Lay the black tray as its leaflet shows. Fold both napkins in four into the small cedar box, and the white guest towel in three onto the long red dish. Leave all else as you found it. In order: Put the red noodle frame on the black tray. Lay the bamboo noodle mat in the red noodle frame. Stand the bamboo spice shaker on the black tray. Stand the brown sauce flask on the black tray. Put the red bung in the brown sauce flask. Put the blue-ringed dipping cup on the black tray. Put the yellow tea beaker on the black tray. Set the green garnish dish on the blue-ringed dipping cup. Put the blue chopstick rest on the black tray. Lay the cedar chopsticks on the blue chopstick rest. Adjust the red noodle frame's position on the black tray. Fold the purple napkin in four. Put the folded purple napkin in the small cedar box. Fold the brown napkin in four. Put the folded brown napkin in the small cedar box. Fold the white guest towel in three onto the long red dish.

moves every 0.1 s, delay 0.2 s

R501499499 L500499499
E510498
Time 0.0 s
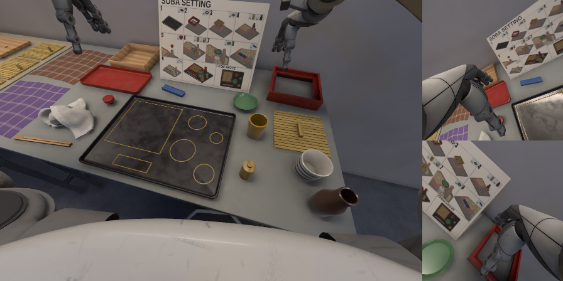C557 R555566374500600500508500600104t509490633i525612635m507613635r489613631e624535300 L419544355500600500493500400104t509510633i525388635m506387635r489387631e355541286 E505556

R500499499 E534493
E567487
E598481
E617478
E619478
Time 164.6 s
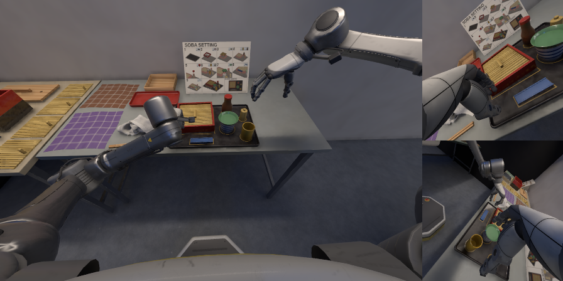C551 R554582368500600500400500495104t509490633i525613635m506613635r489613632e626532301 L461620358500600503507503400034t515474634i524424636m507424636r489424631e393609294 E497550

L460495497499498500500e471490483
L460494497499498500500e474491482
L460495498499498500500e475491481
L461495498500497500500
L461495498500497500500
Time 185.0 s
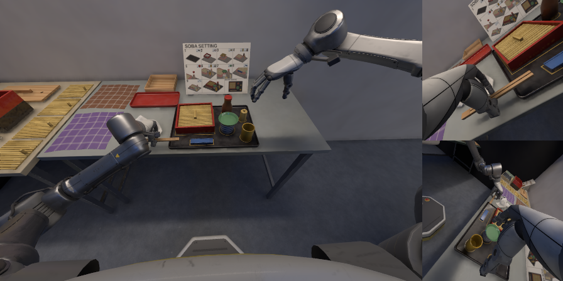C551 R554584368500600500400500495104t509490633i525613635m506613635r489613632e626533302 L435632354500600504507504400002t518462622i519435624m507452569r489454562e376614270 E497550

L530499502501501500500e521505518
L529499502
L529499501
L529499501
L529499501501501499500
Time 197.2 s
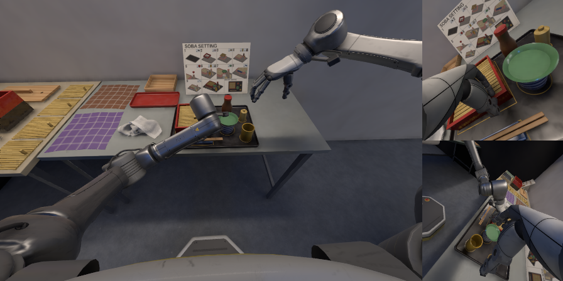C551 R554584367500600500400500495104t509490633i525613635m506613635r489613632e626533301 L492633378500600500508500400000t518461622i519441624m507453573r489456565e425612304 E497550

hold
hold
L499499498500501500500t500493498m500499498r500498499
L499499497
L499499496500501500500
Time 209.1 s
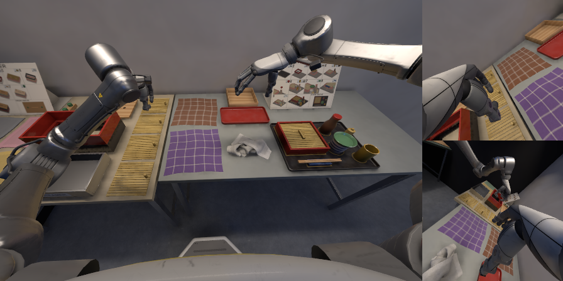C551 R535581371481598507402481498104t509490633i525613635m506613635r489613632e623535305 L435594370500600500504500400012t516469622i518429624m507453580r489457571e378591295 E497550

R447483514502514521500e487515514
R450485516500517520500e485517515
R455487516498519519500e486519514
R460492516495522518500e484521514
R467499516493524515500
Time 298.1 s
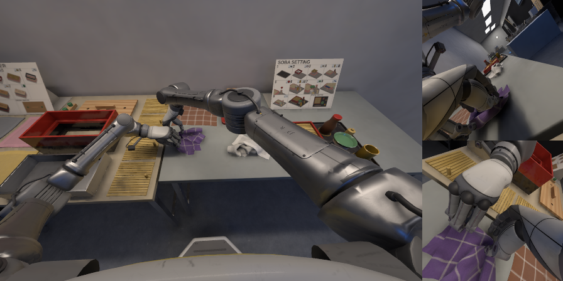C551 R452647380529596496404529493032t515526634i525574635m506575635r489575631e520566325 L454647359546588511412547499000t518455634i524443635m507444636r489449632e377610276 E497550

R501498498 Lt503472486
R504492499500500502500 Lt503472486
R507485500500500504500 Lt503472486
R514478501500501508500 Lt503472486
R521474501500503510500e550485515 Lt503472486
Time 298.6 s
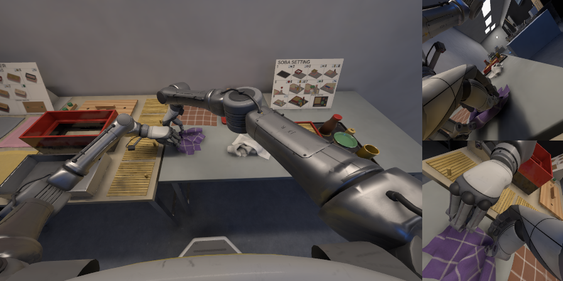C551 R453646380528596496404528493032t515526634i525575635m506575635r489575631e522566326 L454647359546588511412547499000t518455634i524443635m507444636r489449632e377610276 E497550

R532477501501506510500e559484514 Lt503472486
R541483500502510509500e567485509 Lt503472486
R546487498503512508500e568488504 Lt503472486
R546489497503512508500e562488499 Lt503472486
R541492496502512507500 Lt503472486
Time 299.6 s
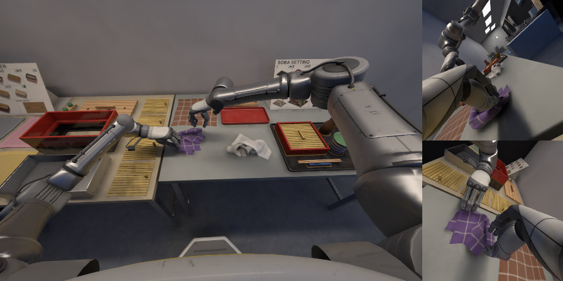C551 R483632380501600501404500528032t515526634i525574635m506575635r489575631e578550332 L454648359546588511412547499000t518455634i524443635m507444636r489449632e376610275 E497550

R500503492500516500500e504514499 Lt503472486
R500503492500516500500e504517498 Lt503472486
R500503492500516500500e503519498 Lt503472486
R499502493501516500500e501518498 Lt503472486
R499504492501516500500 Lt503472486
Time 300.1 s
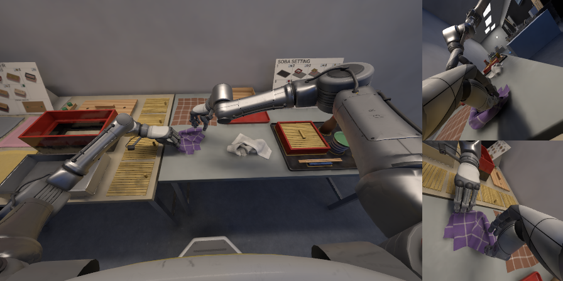C551 R483633376501600499417501555032t515526634i525574635m506575635r489575631e582554331 L454647359546588511412547499000t518455634i524443635m507444636r489449632e376609276 E497550

R499503493500516500500 Lt503472486
R500503493500516501500 Lt503472486
R500502493500516501500 Lt503472486
R500503492500516500500 Lt503472486
R499503493500516499500 Lt503472486
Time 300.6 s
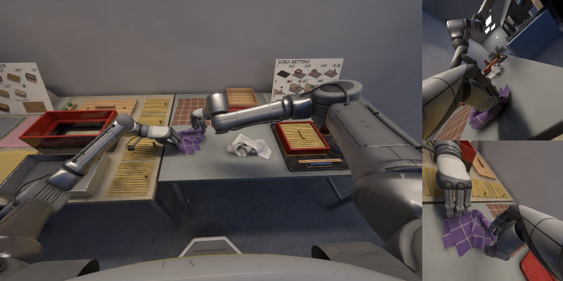C551 R483635373500600500438500578032t515526634i525574635m506575635r489575631e583564329 L454647359546588511412547499000t518455634i524443635m507444636r489449632e376609276 E497550

R499504493500516499500 Lt503472486
R499505492500516500500e487510501 Lt503472486
R498509493501516500500 Lt503472486
R497513493500516499500 Lt503472486
R497515494500515499500 Lt503472486
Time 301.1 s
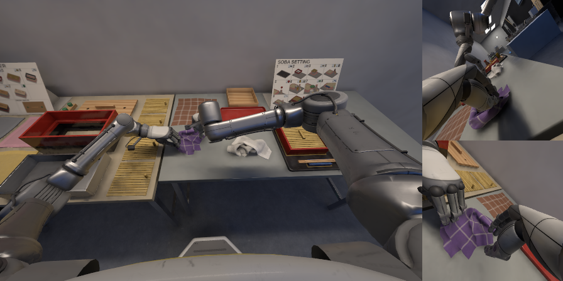C551 R482638370500600499465500594032t515526634i525574635m506575635r489575631e578571329 L454647359546588511412547499000t518455634i524443635m507444636r489449632e377610276 E497550

R497515494500513500500 Lt503472486
R498513495500511500500 Lt503472486
R499509496501508499500 Lt503472486
R500504497501504499500 Lt503472486
R500501498500501500500 Lt503472486
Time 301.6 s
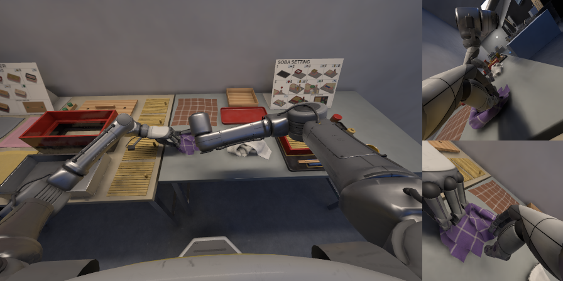C551 R480645367500600499491501600032t515526634i525574635m506575635r489575631e570580328 L454647359546588511412547499000t518455634i524443635m507444636r489449632e377610276 E497550

Lt503472486
Lt503472486
Lt503472486
Lt503472486
Lt503472486
Lt503472486
Lt503472486
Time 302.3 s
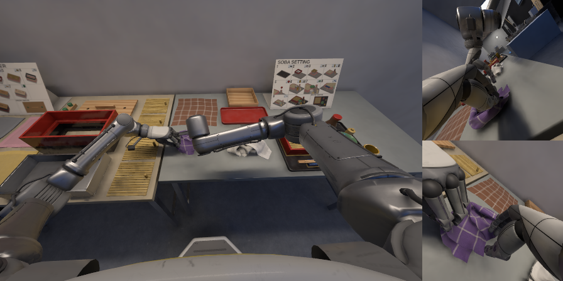C551 R480647366500600500494500600032t515526634i525574635m506575635r489575631e569581328 L454647359546588511412547499000t518455634i524443635m507444636r489449632e377610276 E497550

R501500501 Lt503472486
Lt503472486
Lt503472486
Lt503472486
Lt503472486
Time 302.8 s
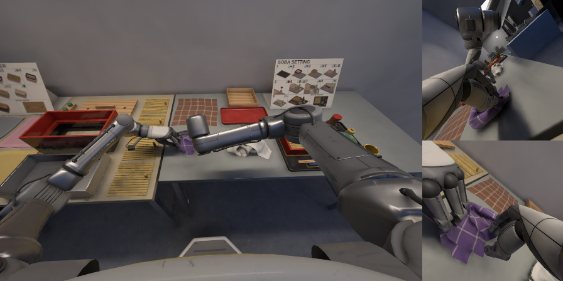C551 R480647367500600500494500600032t515526634i525574635m506575635r489575631e569581328 L454647359546588511412547499000t518455634i524443635m507444636r489449632e377610276 E497550

Lt503472486
Lt503472486
Lt503472486
Lt503472486
Lt503472486
Lt503472486
Lt503472486
Lt503472486
Lt503472486
Lt503472486
Lt503472486
Lt503472486
Lt503472486
Lt503472486
Lt503472486
Lt503472486
Lt503472486
Lt503472486
Lt503472486
Lt503472486
Lt503472486
Lt503472486
Lt503472486
Lt503472486
Lt503472486
Lt503472486
Lt503472486
Lt503472486
Lt503472486
Lt503472486
Lt503472486
Lt503472486
Lt503472486
R500499499t500501500i500499500m500499500r500499500 Lt503472486
R500500499500498500500t500505499i500498500 Lt503472486
R500500499500496500500t500501500i500499500 Lt503472486
R501500498501494500500t500506499i500497500m500499500e503496501 Lt503472486
R500500498501492499500t500499500i500501500 Lt503472486
R499501498500491499500i500501500 Lt503472486
R499501498500491499500t499497501 Lt503472486
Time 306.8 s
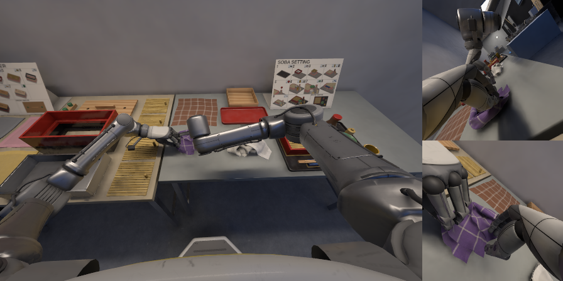C551 R479648367501600500489500599027t515530634i525572635m506574635r489574631e570580328 L454647359546588511412547499000t518455634i524443635m507444636r489449632e377610276 E497550

R500501499501490500500m500501500 Lt503472486
R500501499501490500500 Lt503472486
R500501498500490499500 Lt503472486
R499501498500490499500 Lt503472486
R499501498500490499500 Lt503472486
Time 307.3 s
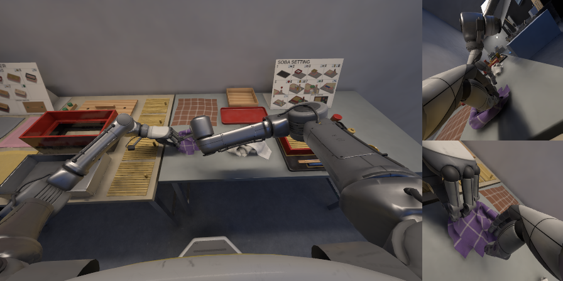C551 R479649366503600501471499596030t515528634i525573635m506574635r489574631e572579328 L454647359546588511412547499000t518455634i524443635m507444636r489449632e377610276 E497550

R500502498501490499500e503494501 Lt503472486
R500501498501490500500 Lt503472486
R500501498500490500500 Lt503472486
R500502498500490499500 Lt503472486
R500502498500490499500 Lt503472486
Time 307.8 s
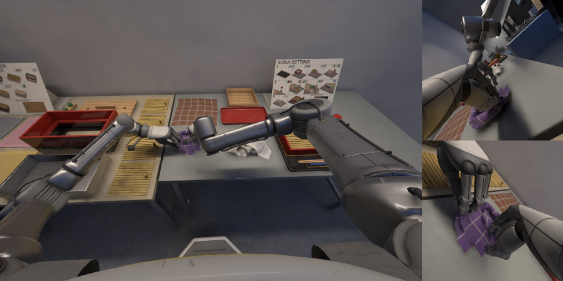C551 R478650366504600503453499588030t515528634i525573635m506574635r489574631e574576329 L454647359546588511412547499000t518455634i524443635m507444636r489449632e377610276 E497550

R499502498500490500500 Lt503472486
R499503498501490500500 Lt503472486
R500506498501491500500 Lt503472486
R500507498500492500500 Lt503472486
R500507499500494500500 Lt503472486
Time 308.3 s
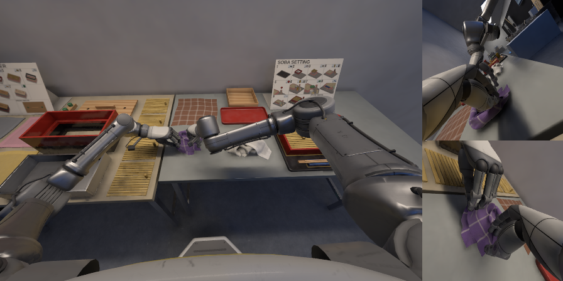C551 R477652365505600505437500578030t515528634i525573635m506574635r489574631e575575329 L454647359546588511412547499000t518455634i524443635m507444636r489449632e377610276 E497550

R500505499500496501500 Lt503472486
Lt503472486
R501500499500499500500 Lt503472486
R501499499 Lt503472486
Lt503472486
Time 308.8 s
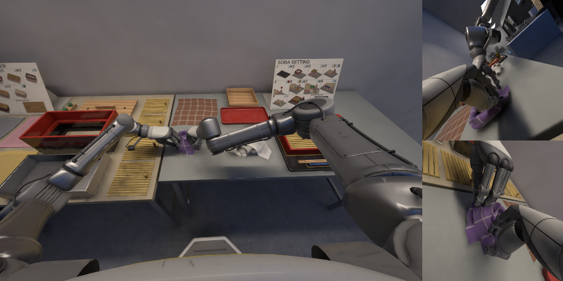C551 R476655365505600505429500571030t515528634i525573635m506574635r489574631e575576329 L454647359546588511412547499000t518455634i524443635m507444636r489449632e377610276 E497550

Lt503472486
R501500499 Lt503472486
R501501499 Lt503472486
R501502499 Lt503472486
R501503499 Lt503472486
R501503499 Lt503472486
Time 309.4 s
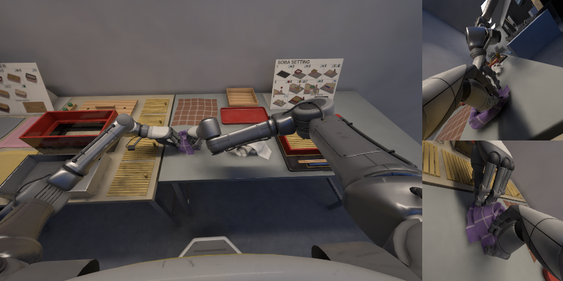C551 R476656365505600505429500570030t515528634i525573635m506574635r489574631e575576329 L454647359546588511412547499000t518455634i524443635m507444636r489449632e377610276 E497550

Lt503472486
Lt503472486
Ri500501501 Lt503472486
Lt503472486
Ri501502501 L501499499t503472486
Lt503472486
Rt501504500i500498500m500497500r500497500 Lt503472486
Rt501506500i500495500m500496500r500495500 Lt503472486
R502502498m500496500r500495500 Lt503472486
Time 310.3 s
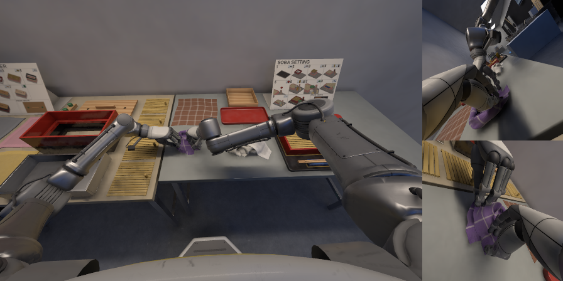C551 R476656366505600506429499570029t515528634i525572635m506574635r489574631e575577329 L454647359546588511412547499000t518455634i524443635m507444636r489449632e377610276 E497550

R502502498t501505500i500495500m500496500r500495500 Lt503472486
Rt501505500i500495500m500496500r500495500 Lt503472486
Rt501505500i500495500m500496500r500495500 Lt503472486
Rt501505500i500495500m500496500r500495500 Lt503472486
Rt501505500i500495500m500496500r500495500 Lt503472486
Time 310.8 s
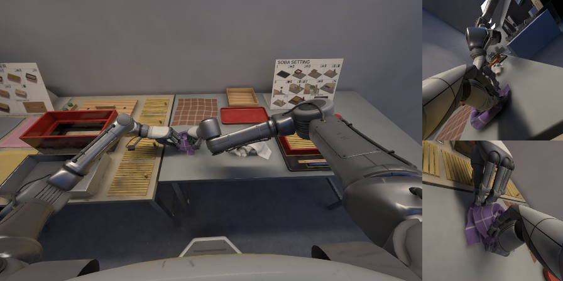C551 R476656365505600506429499570015t516535635i525566635m506568635r489566631e575576329 L454647359546588511412547499000t518455634i524443635m507444636r489449632e377610276 E497550

Rt501505500i500495500m500495500r500495500 Lt503472486
Rt501505500i500495500m500495500r500495500 Lt503472486
Rt501505500i500495500m500495500r500495500 Lt503472486
Rt501505500i500495500m500495500r500495500 Lt503472486
Rt501507500i500499500m500495500r500495500 Lt503472486
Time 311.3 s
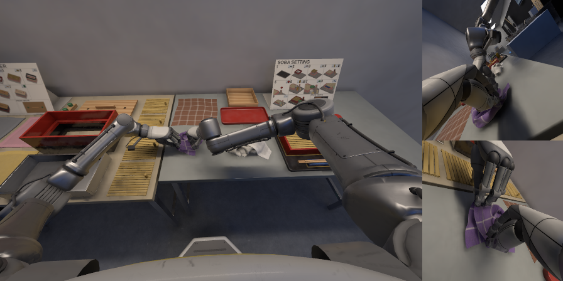C551 R476656365505600505429499570001t517542635i525558635m506560635r489558631e575576329 L454647359546588511412547499000t518455634i524443635m507444636r489449632e377610276 E497550

R501502498m500495500r500496500 Lt503472486
Rt501503498i500500499m500494499 Lt503472486
Rt502516495i498490497m500496498 Lt503472486
R502502499t504528489i497484494m500494496 Lt503472486
Rt505539483i495480491m499491495 Lt503472486
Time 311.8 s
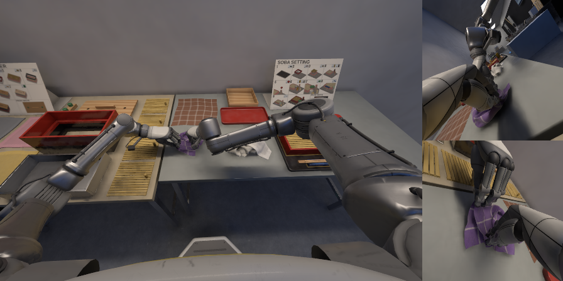C551 R476656365505600505429500570000t517543636i525556636m506555636r489551632e575576329 L454647359546588511412547499000t518455634i524443635m507444636r489449632e377610276 E497550

Rt505538483m499491495 Lt503472486
Rt505536483 Lt503472486
Rt504535483 Lt503471486
Rt504535484 Lt503471486
R501502499t504535484 Lt503471486
Rt504535484 Lt503471486
Rt504535484 Lt503471486
Rt504535484 Lt503471486
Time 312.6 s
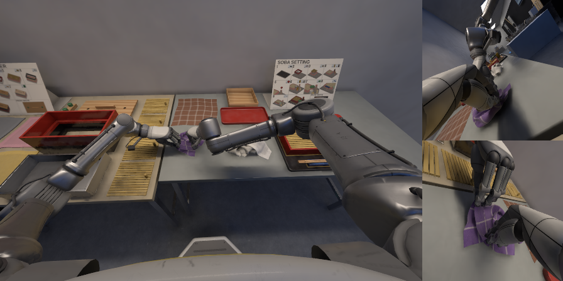C551 R476656365505600505429500570000t518547635i527554636m506553635r489551631e575576329 L454647359546588511412547499000t518455634i524443635m507444636r489449632e376610276 E497550

Rt504535484 Lt503471486
Rt504535484 Lt503471486
Rt504535484 Lt503471486
Rt504535484 Lt503471486
Rt504535484 Lt503471486
Rt504535484 Lt503471486
Rt504535484 Lt503471486
R501501498t504535484 Lt503471486
R502499498t504535484 Lt503471486
R502496497t504535484 L501498499499500501500t503471486
R503491496t504535484 L502497499499500502500t503471486
R504487495t504534484 L502496498500500503500t503471486
R504486495499499500500t504534484 L502495498500500503500t503471486
R504486495499498500500t504534484 L502495498500500504500t503471486
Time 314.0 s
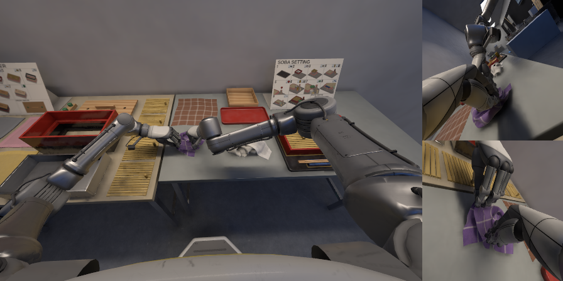C551 R477654364505600505429500570000t518548635i527555636m506549633r489551631e576575329 L454647359545589510411545499000t518455634i524443635m507444636r489449632e376609276 E497550

R504488496500496500500t504534484 L502496498500499504500t503471486
R504491497500494501500t504534484 L502496498500499503500t503471486
R504493497499494501500t504534484 L502496499500500503500t503471486
R505493497499494500500t504534484 L502495499500500504500t503471486
R505493497500493500500t504534484 L502495499500500504500t503471486
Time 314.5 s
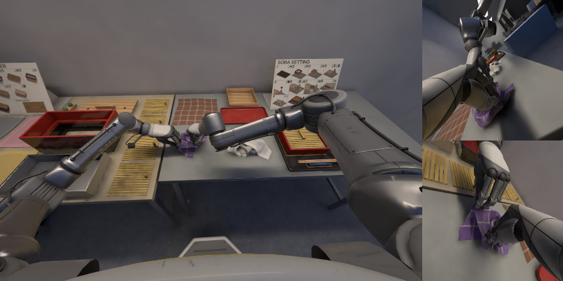C551 R479648362504600505424500565000t518549635i527555636m506549633r489551631e580570329 L454645358539592510408539498000t518455634i524443635m507444636r489449632e375607277 E497550

R504493497500493501500t504534484 L502496498500500503500t503471486
R504494497499495501500t504534484 L502496498500499503500t503471486
R504495497499495500500t504533484 L501496498500499503500t503471486
R504496498500496500500t504533484 L501497499500500503500t503472486
R503497498500497500500t504533484 L501498499t503472486i497518492
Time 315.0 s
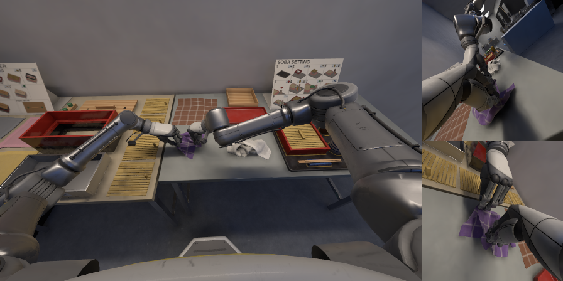C551 R480645361503600504417500556000t518549635i527555636m506549633r489551631e582565329 L455643358533594510406533497000t518455634i524442635m507443637r489449632e374604278 E497550

Rt504532484 Lt503472486
Rt504532484 Lt503472486
Rt504532484 Lt503472486
Rt504532484 Lt503472486
Rt504532484 Lt503472486
Rt504531484 Lt503472486
R501498499t504531484 L500498499t503472486
R501496499499499499500t504531485 L500495498500500501500t503472486
R500494498498498498500t504531485 L500491497t503472486
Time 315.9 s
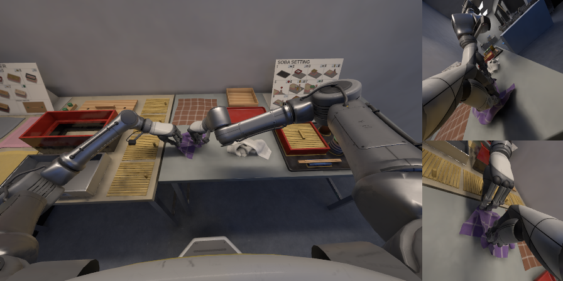C551 R481644361503600504415500553000t519551634i527556636m506549633r489551631e583563329 L455643358531594510405532498000t518454634i524442636m507443637r489449632e374604279 E497550

R498492497498496497500t504531485e487479506 L500486495500500501500t503472486
R496489496498495495500t504531485 L500482494t503472486
R496484495498495495500t504531485 L500478493t503472486
R497481494497496496500t504531485 L500477492t503472486
R499478493498498497500t504531485 L500476492t503472486
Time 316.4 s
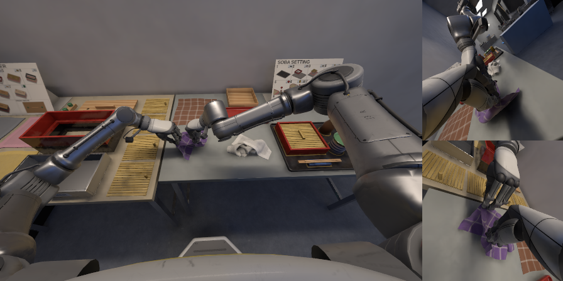C551 R480640360509600502412507548000t519551634i527556636m506549632r489551631e579554331 L455637356530595510405530497000t518454634i524443636m507443637r489449632e372601279 E497550

R500476492t504531485 L501476491t503472486
R500475491t504531485 L505481489t503472486
R502477491t504531485 L509487488t503472486
R506484489t504531485e507485497 L513498488t503472486
R512495487t504531485 L516508489t503472486e504506501
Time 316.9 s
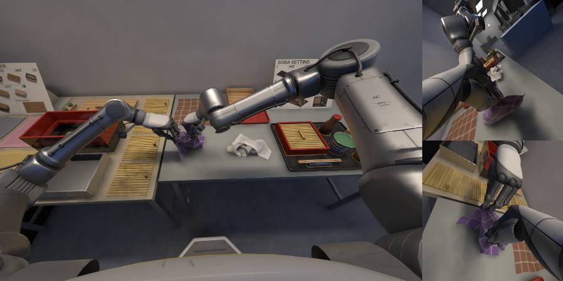C551 R479628356512599500411511545000t519551634i528557636m506549632r489551631e577542332 L456625351530595510405530497000t518455634i524443636m507443637r489449632e368596278 E497550

R516505487t504531485 L520512490t503472486
R519511489t504531485 L521512492t503472486
R521513491t504531485 L521512492t503472486
R522513492t504531485 L520511493t503472486
R522513492t504531485 L520511493t503472486
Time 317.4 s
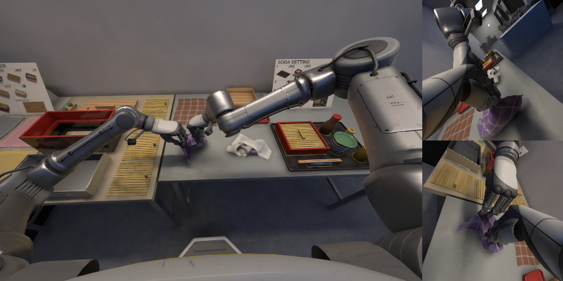C551 R486628350512599500411511545000t519551634i528557636m506549632r489551631e584540330 L465630347530595509405530497000t518454634i524443636m507443637r489449632e370599278 E497550

R522512493t504531485 L521512493t503472486
R522512493t504531485 L520513494t503472486
R521512494t504531485 L519513496t503472486
R522513495t504531485 L518515497t503472486
R521514497t504531485 L518515497t503472486
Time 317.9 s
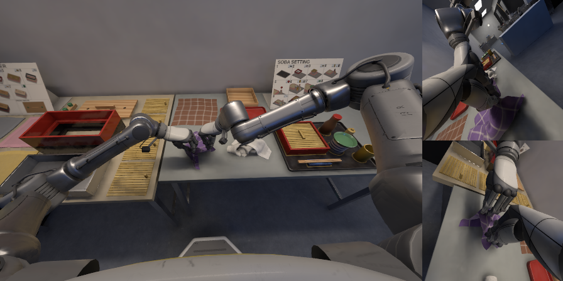C551 R498635347512599500411511545000t519551634i528557636m506549632r489551631e594546326 L476637344530595509405530497000t518454634i524442636m507443637r489449632e375606279 E497550

R519513498t504531485 L516514497t503472486
R517511497t504531485e510504495 L514512497t503472486
R514508497t504531485 L511510498t503472486
R509505498t504531485 L508507498t503472486
R505502499t504531485 Lt503472486
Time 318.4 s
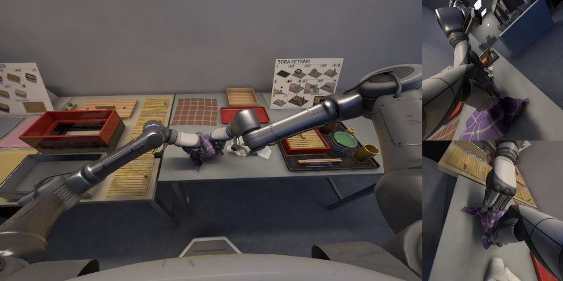C551 R508642346512599500411511545000t519551634i528557636m506549632r489551631e603550322 L484644343530595509405531498000t518454634i524442636m507443637r489449632e382611280 E497550

Rt504531485 Lt503472486
Rt504531485 Lt503472486
Rt504531485 Lt503472486
Rt504531485 Lt503472486
Rt504531485 Lt503472486
Rt504531485 Lt503472486
Rt504531485 Lt503472486
Rt504531485 Lt503472486
Rt504531485 Lt503472486
Rt504531485 Lt503472486
Rt504531485 Lt503472486
Rt504531485 Lt503472486
Rt504531485 Lt503472486
Rt504531485 Lt503472486
Rt504531485 Lt503472486
Rt504531485 Lt503472486
Rt504531485 Lt503472486
Rt504531485 Lt503472486
Rt504531485 Lt503472486
Rt504531485 Lt503472486
Rt504531485 Lt503472486
Rt504531485 Lt503472486
Rt504531485 Lt503472486
Rt504531485 Lt503472486
Rt504531485 Lt503472486
Rt504531485 Lt503472486
Rt504531485 Lt503472486
Rt504531485 Lt503472486
Rt504531485 Lt503472486
Rt504531485 Lt503472486
Rt504531485 Lt503472486
Rt504531485 Lt503472486
Rt504531485 Lt503472486
Rt504531485 Lt503472486
Rt504531485 Lt503472486
Rt504531485 Lt503472486
Rt504531485 Lt503472486
Rt504531485 Lt503472486
Rt504531485 Lt503472486
Rt504531485 Lt503472486
Rt504531485 Lt503472486
Rt504531485 Lt503472486
Rt504531485 Lt503472486
Rt504531485 Lt503472486
Rt504531485 Lt503472486
Rt504531485 Lt503472486
Rt504531485 Lt503472486
Rt504531485 Lt503472486
Rt504531485 Lt503472486
Rt504531485 Lt503472486
Rt504531485 Lt503472486
Rt504531485 Lt503472486
Rt504531485 Lt503472486
Rt504531485 Lt503472486
Rt504531485 Lt503472486
Rt504531485 Lt503472486
Rt504531485 L500500500t503472486
R499498503500499501500t504531485 L500500503t503472486
R498496507501499501500t504531485 L499500508t503472486
